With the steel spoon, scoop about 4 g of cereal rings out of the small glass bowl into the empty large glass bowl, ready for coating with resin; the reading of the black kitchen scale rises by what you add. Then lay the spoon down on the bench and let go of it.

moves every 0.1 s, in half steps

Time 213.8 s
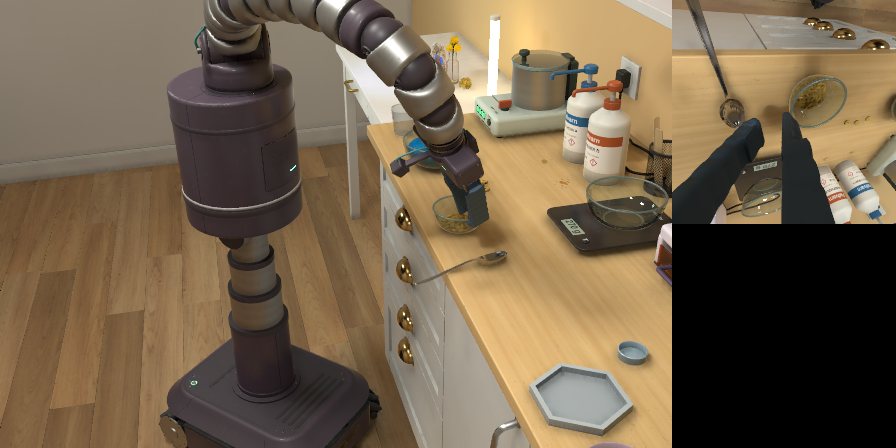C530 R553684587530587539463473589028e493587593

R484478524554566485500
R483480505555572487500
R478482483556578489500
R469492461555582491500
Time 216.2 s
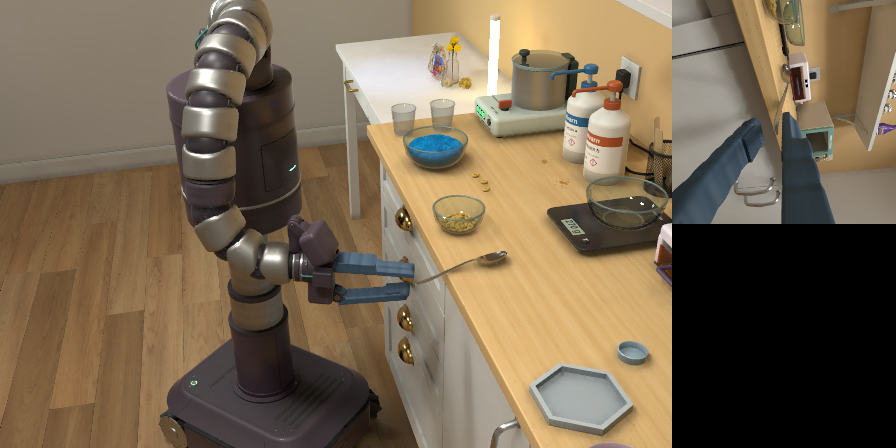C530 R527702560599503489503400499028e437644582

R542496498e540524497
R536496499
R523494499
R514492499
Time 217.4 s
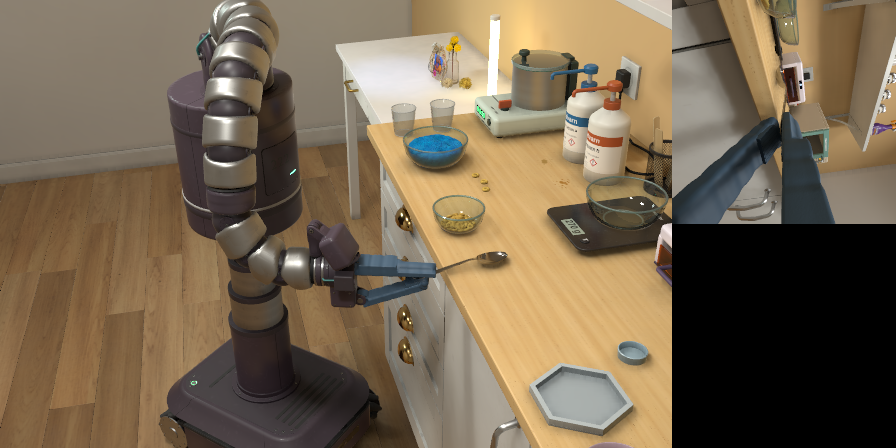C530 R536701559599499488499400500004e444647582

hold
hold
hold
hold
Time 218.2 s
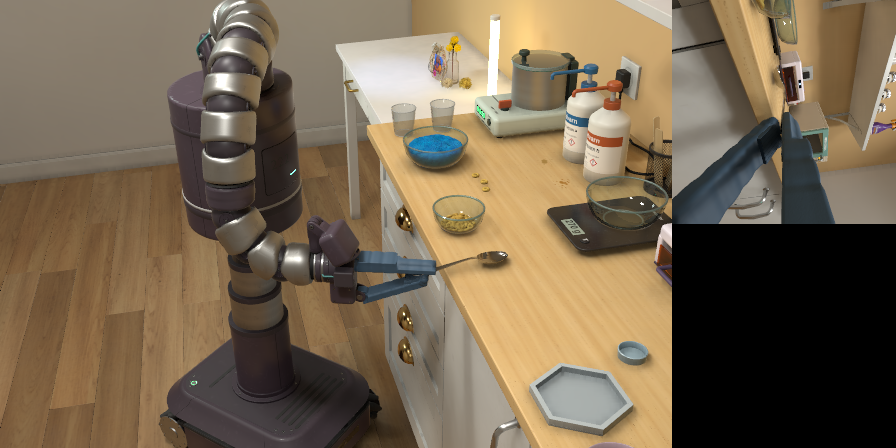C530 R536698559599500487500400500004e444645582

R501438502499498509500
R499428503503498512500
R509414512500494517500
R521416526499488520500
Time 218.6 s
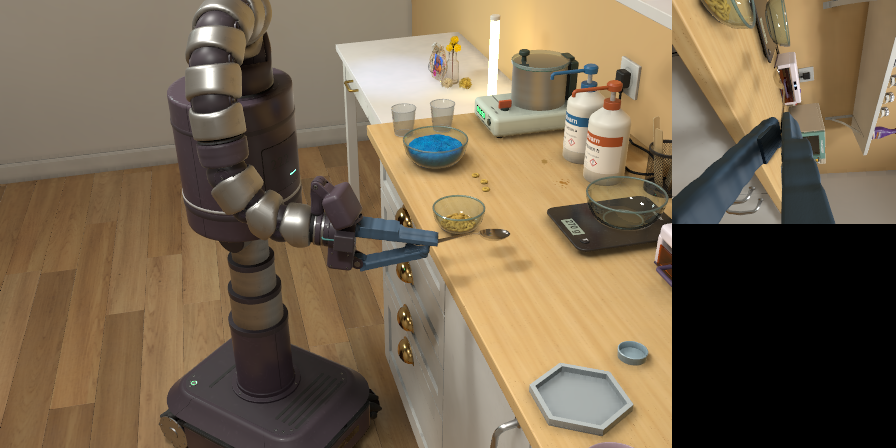C530 R538682560599511488511401499004e440624583

R542422550494478524500
R562430574493470524500
R571432586488468524500
R570432590484466526500
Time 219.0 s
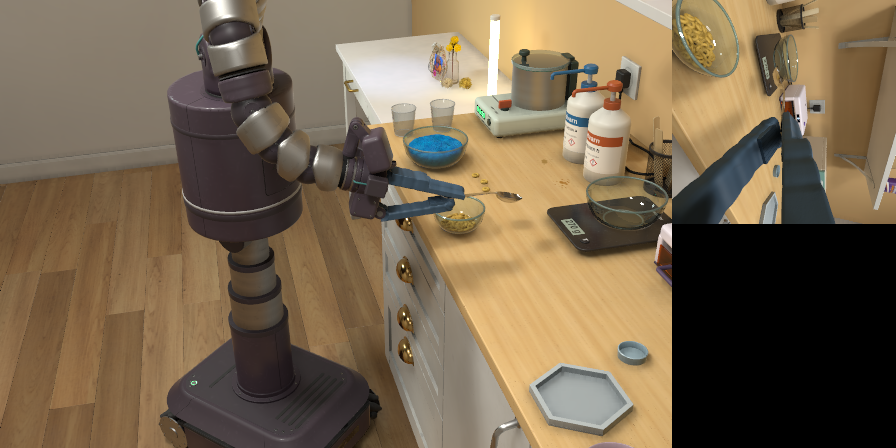C530 R551668576595530507529405511003e451596588

R564436591482468524500e600382557
R554448586482472524500e598394567
R546454578480476521500e584412570
R541456572478478520500
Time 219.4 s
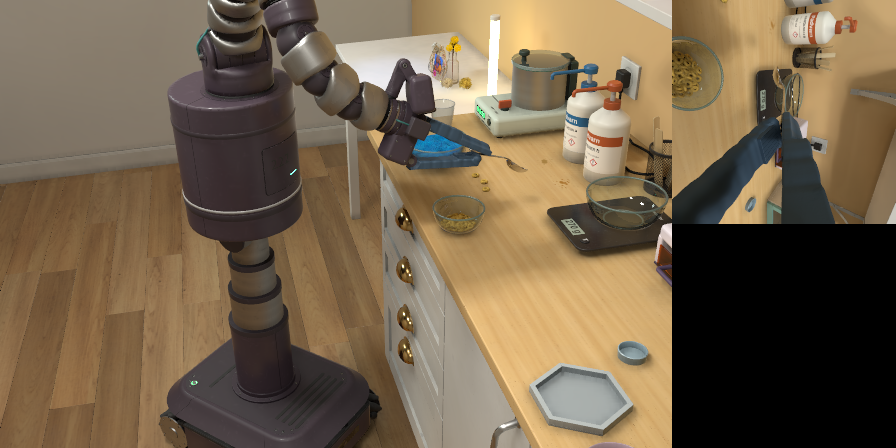C530 R563657594585549518543415532003e471572602

R529468557482484514500
R519476538488490509500
R509488518493494505500
hold
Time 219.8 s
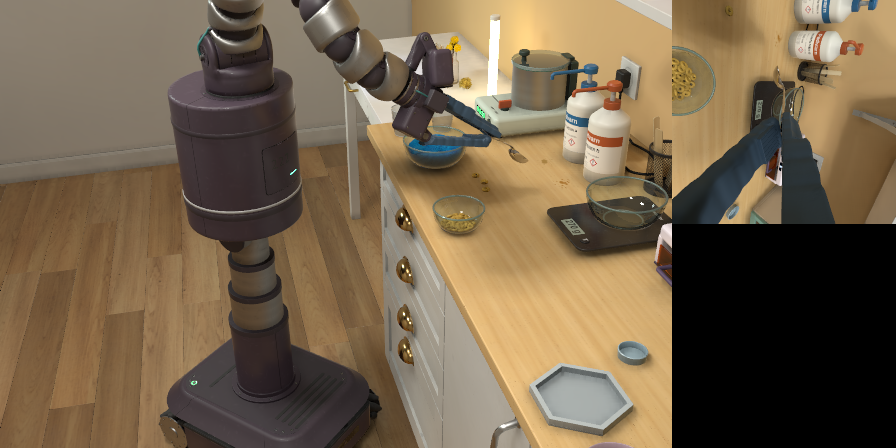C530 R567653600580557519546421542003e480563613

R499496503
hold
hold
R495496498491490495500
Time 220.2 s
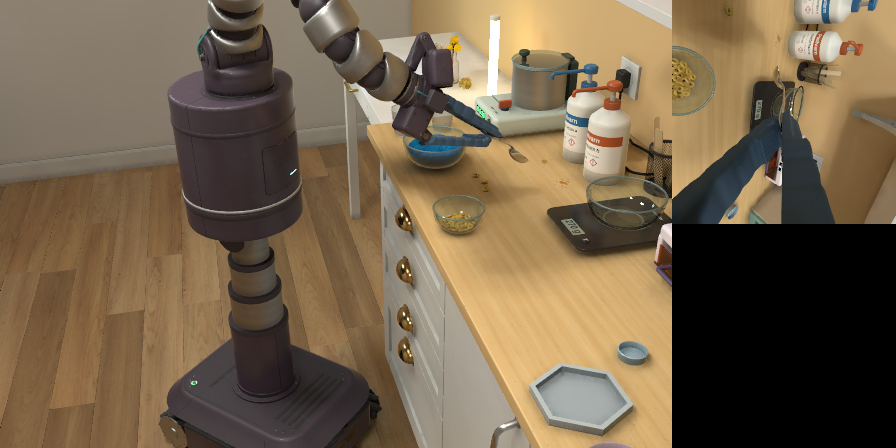C530 R567653600580556520545421543003e480563612

R488496492481478486500
R480496487467464477500
R474494483454448467500
R468494478447442463500
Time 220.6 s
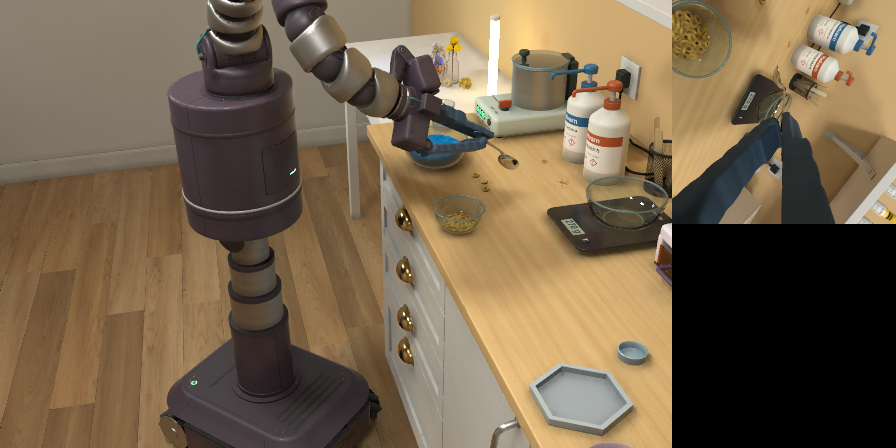C530 R562653597581549531512433574003e475568603

R466494479445440459500
R464494486448442461500
R461496488446442461500
R458498491446442461500
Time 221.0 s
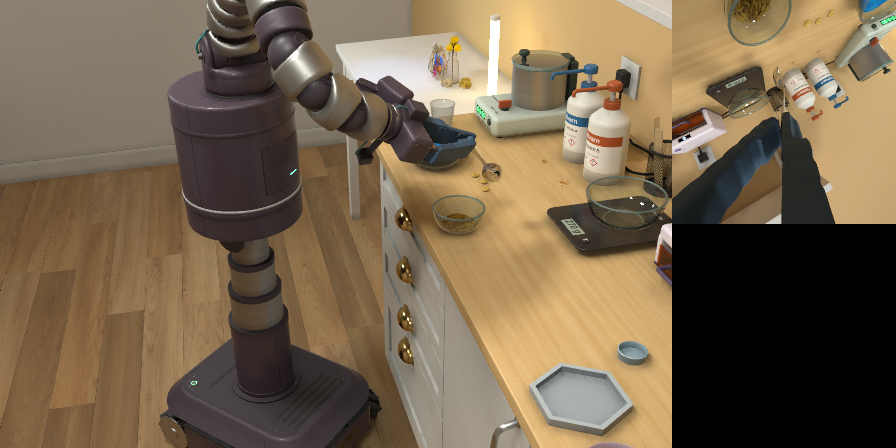C530 R554653593576543548461472587003e469578590

R458498491446442461500
R455502494446440461500
R454504492448442462500
R457512494453448467500
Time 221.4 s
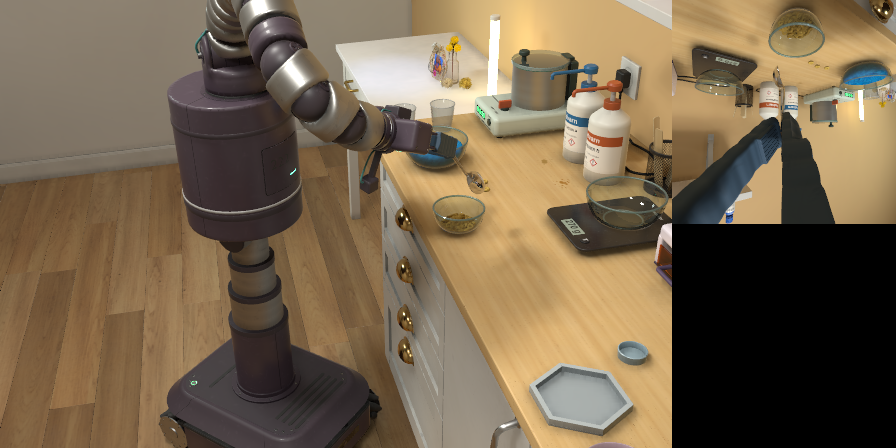C530 R543654590563547562424521562004e467584582

R462520496458454471500e494530479
R473532498473470481500
R488546503490488491500
R499546503497498497500
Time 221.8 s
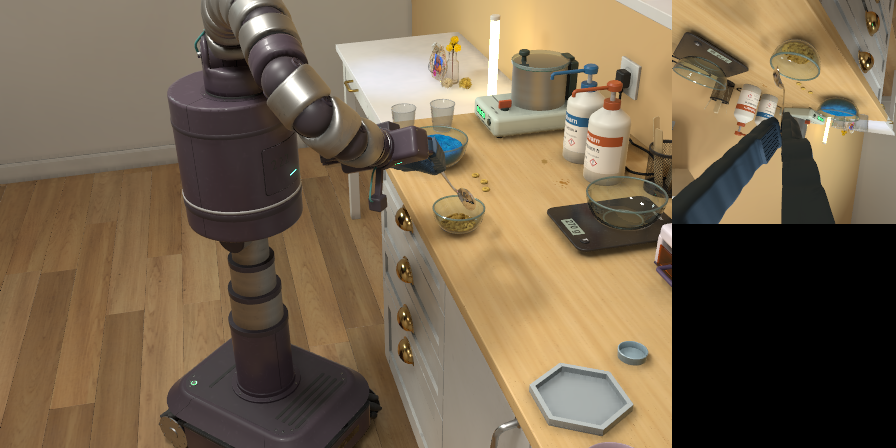C530 R539663590557550566418538542004e466592578

R500536500
R497528499500504500500
R494526500504506500500
R487526501516516502500
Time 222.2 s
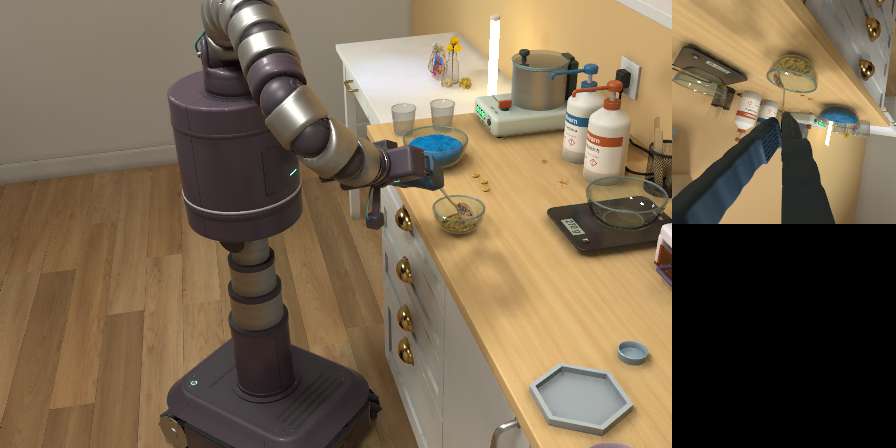C530 R538670589559548565419537546004e465597577

R478526498530528505500
R473520498540538508500
R473512496546544512500
R474508504549542515500
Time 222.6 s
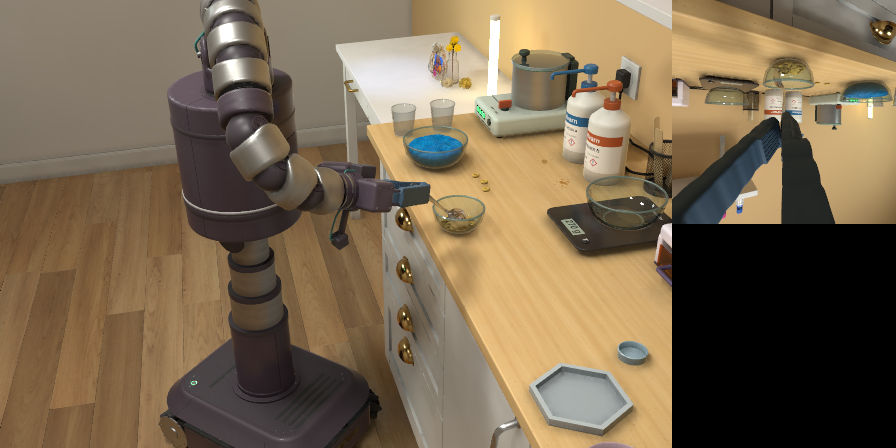C530 R533674588576532556438514577003e454604575

R473508508548540518500
R478508511545534516500
R481508518539526512500
R488510524536522509500
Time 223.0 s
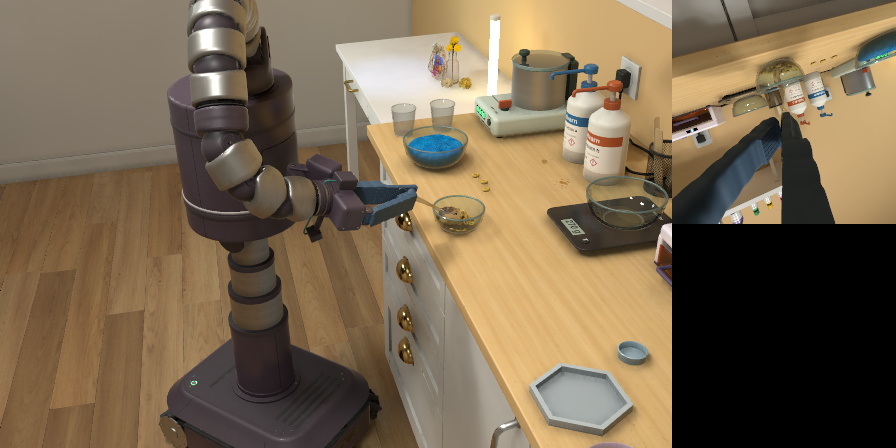C530 R529677591587523544460480590003e445607578

R493512524535522506500
R494512522538522509500
R494510517544526513500
R493510514550530517500
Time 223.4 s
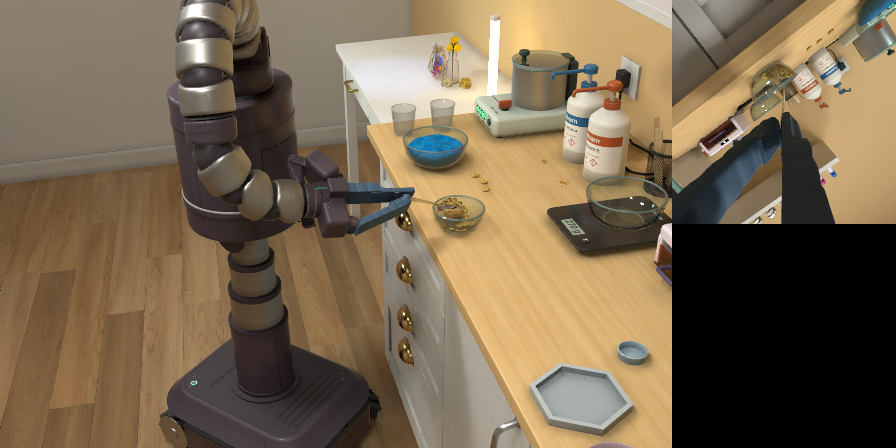C530 R528680594594517531481450585003e438612581

R491514506553532520500
R493512503556530523500
R492512501557530525500
R491512506558528522500
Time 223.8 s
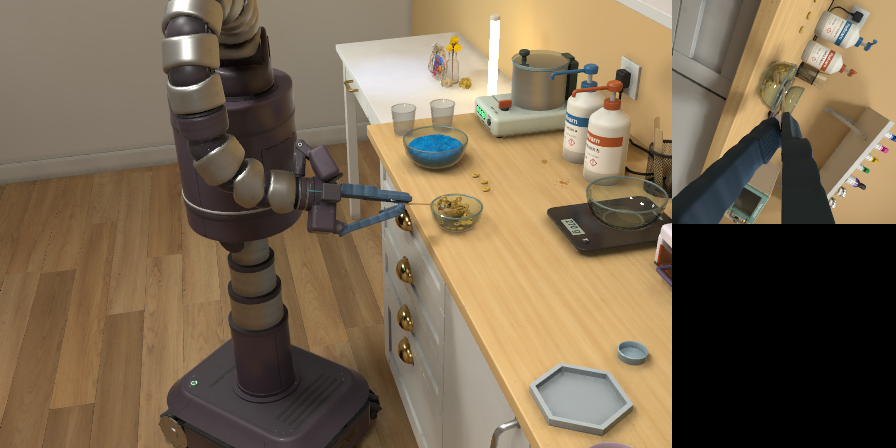C530 R526684594596522515511418556003e432611586

R490512506558528522500
R490508508561528523500
R490508506560526521500
R490510508556520512500
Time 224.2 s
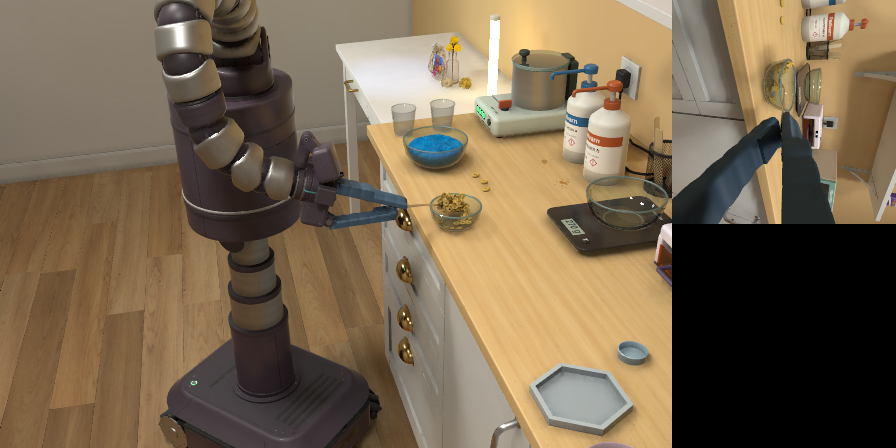C530 R524686595595532507531405510003e429607590

R493514503548514500500
R496516495537508485500
R500516489524502469500
R503508486510502461500
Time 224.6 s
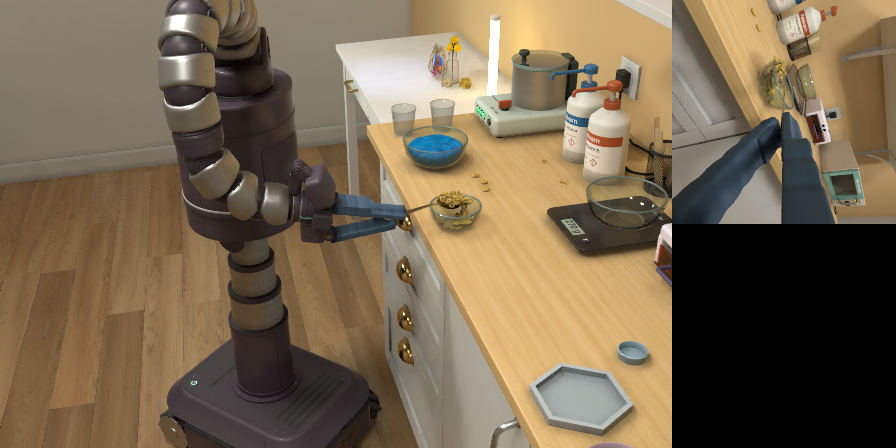C530 R524690594598515512517403485003e429619586

R508496488499504466500e502592484
R507486491495504476500
R504484494496502484500
R505484496489502487500
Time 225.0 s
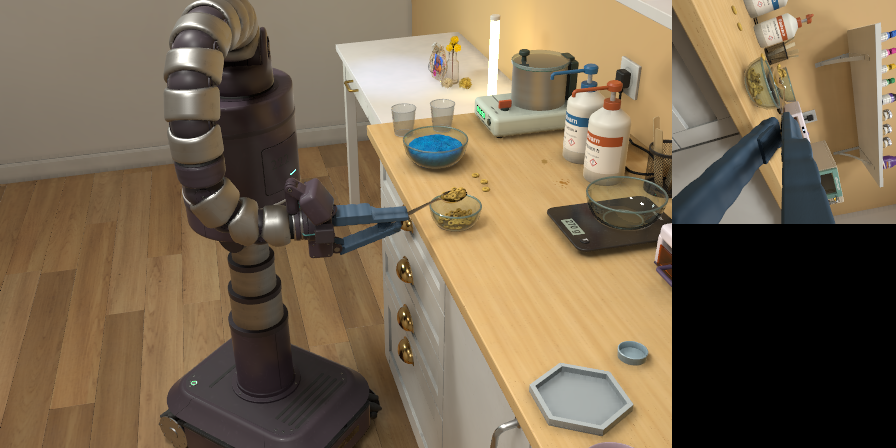C530 R525688591599499510501401488003e429633583

R504484505477500492500
R501490504486500497500
R496502491515500505500
hold
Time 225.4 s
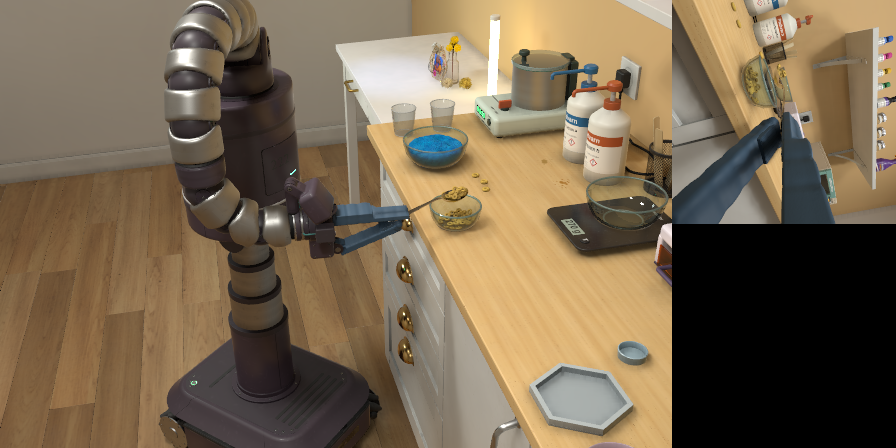C530 R525688590599499511500401488003e430633583

R501494508488500496500
R502490516480502493500
R500498504499500496500
R499502496513498499500
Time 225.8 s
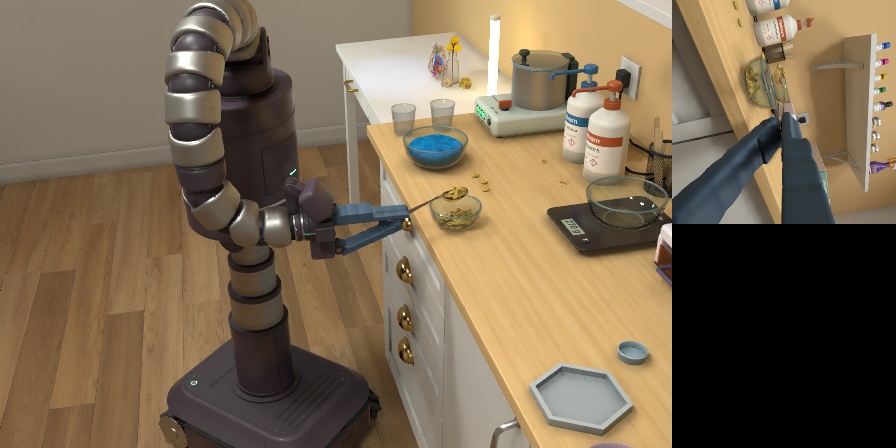C530 R525688591599497511498400493003e429635583

R499500498509500501500
hold
hold
R499498503
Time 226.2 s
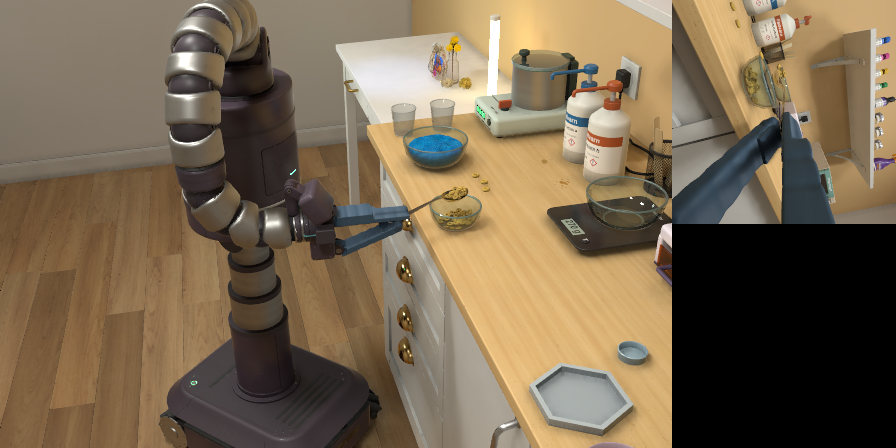C530 R526688591599497510498400491003e430635583

hold
hold
R499498503
hold
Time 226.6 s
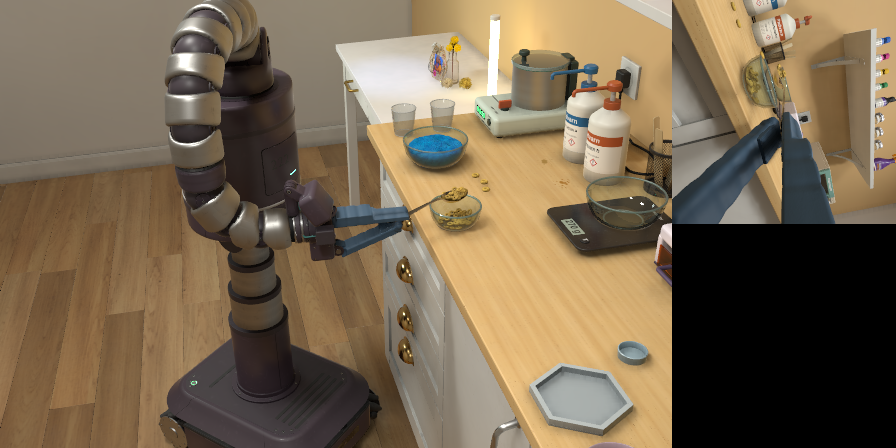C530 R525688591599497510498400491003e429635583

hold
hold
R505494502
R512492502498502501500
R524490501
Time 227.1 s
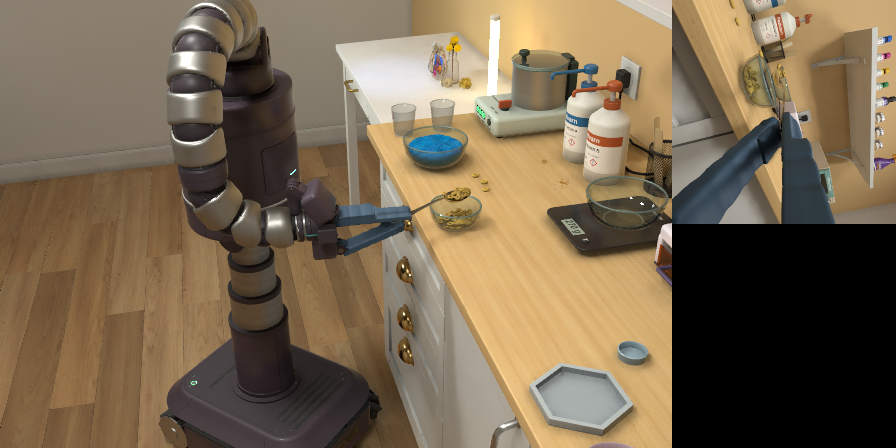C530 R527688590600498509498400492003e430635583

R535486501499504503500
R545482499497504503500
R551478499497506503500
R558476499497506503500
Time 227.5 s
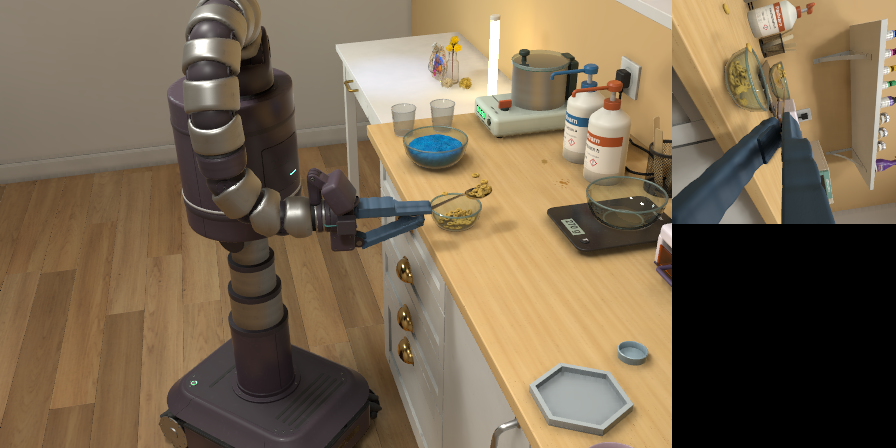C530 R538684590600501505501400493003e439630584

R560476500497508503500
R561476497498508505500
R561476497496506506500
R560478500495506504500e561468512
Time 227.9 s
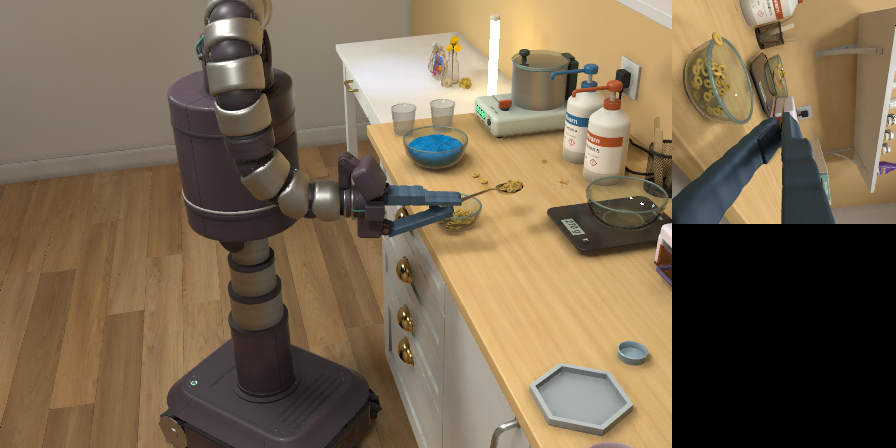C530 R552680588600505501505400496003e451623587

R560478500497508503500
R563480501497508503500
R565482500497508503500
R566486499498508505500
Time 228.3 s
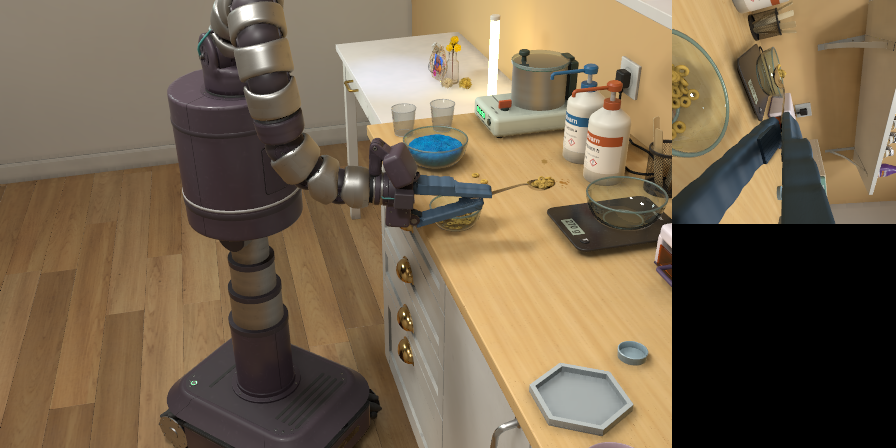C530 R566676587600507495507400497003e464617591

R568490499498510505500
R569492500497510503500
R569492500497510503500
R570494498495510504500
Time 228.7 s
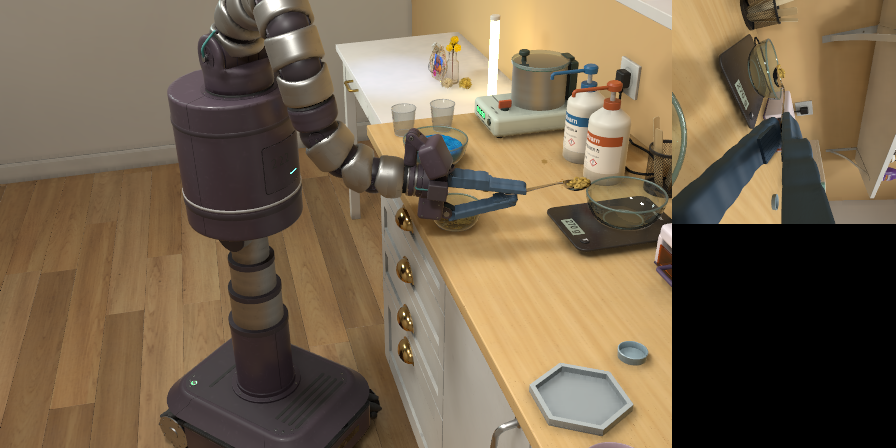C530 R582675587599510489510400499003e478614597

R568494497491510506500
R563492496481504506500
R557486492468500506500
R549482489454492508500
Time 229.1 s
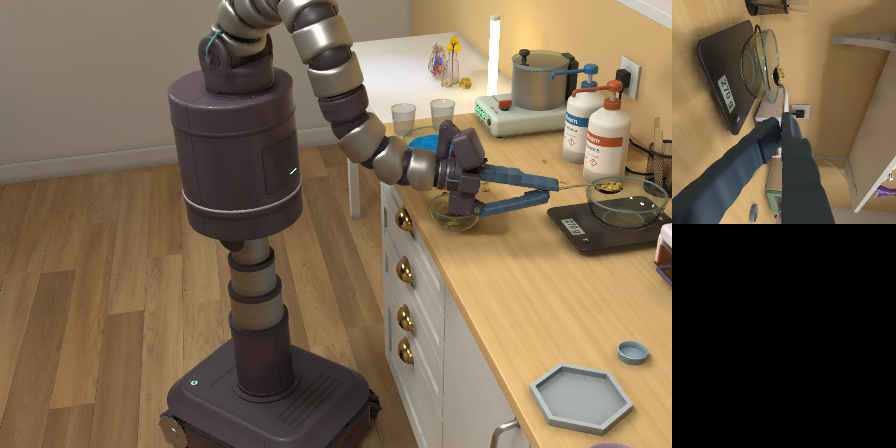C530 R596673585598512487514403517003e491612602

R542480492441486508500
R534478493429480507500
R527478498422474505500
R523476499419470502500
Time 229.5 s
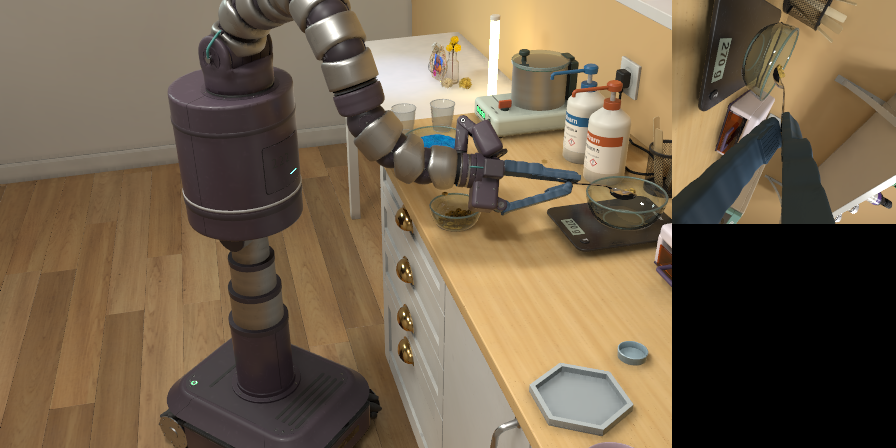C530 R604669584599513498511427567003e497610602

R518478502420466500500
R514476503421462495500
R510478503424460494500
R508482503426458493500
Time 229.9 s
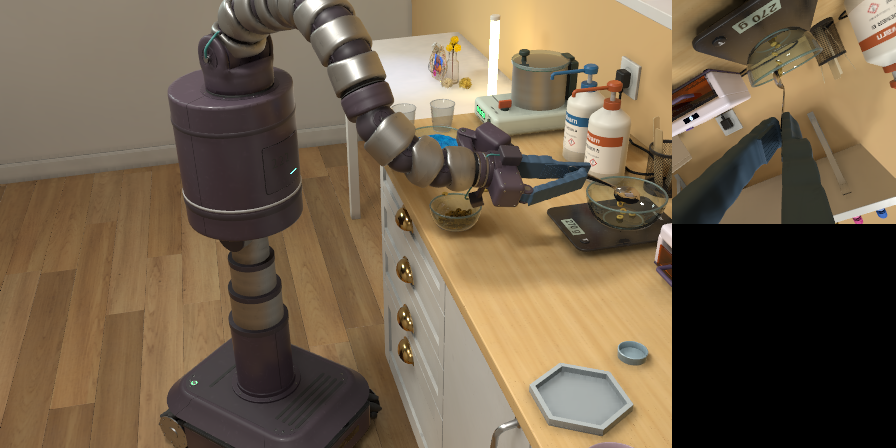C530 R608665585597516520484476596003e500610596

R507482508428456492500
R506480510432458492500
R504482509439464494500
R503480507457474495500e506498483
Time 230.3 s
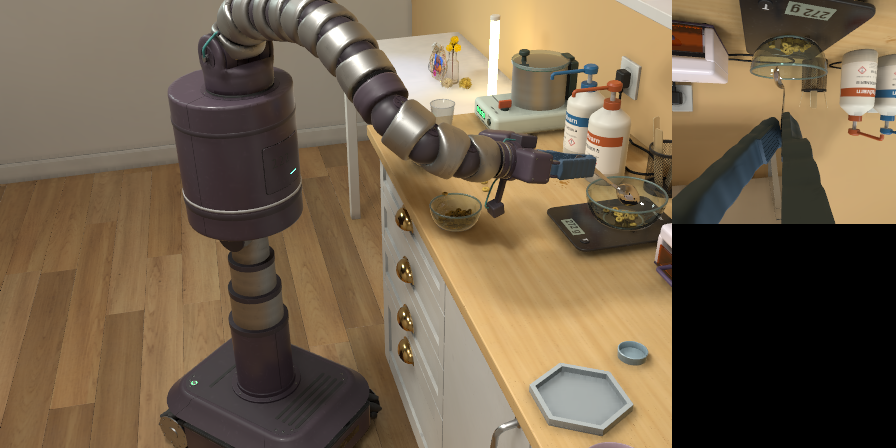C530 R610662587588527539455522586003e503611591

R502474506478488500500e500484494
R496466506503506507500e497456510
R493456509524522516500e494428522
R480456510540532525500
